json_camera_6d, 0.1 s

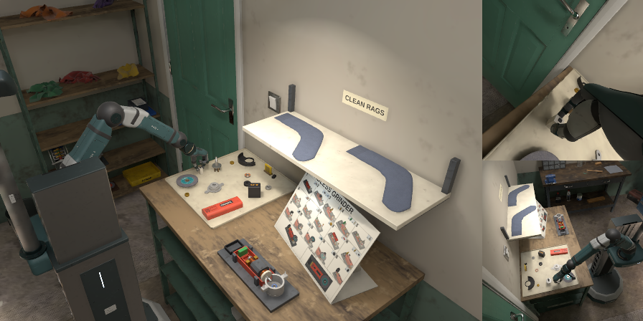R -200 34 2004, 1 84 55, 77 -35 53, 5, tips 15 32 125, 16 61 126, 7 44 74. Base. Camera 1139, -2 -84 -54
{"arm": {"position": [-0.200, 0.034, 2.004], "rotation": [-0.638, -0.420, 0.645, 0.770, -0.354, 0.531], "gripper": 0.005, "thumb": [0.015, 0.032, 0.125], "index": [0.016, 0.061, 0.126], "middle": [0.007, 0.044, 0.074]}, "base": [0.000, 0.000, 0.000]}

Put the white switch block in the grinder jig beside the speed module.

{"arm": {"position": [-0.200, 0.034, 2.004], "rotation": [-0.638, -0.419, 0.646, 0.770, -0.354, 0.530], "gripper": 0.001, "thumb": [0.015, 0.035, 0.124], "index": [0.016, 0.057, 0.125], "middle": [0.006, 0.043, 0.074]}, "base": [0.000, 0.000, 0.000]}
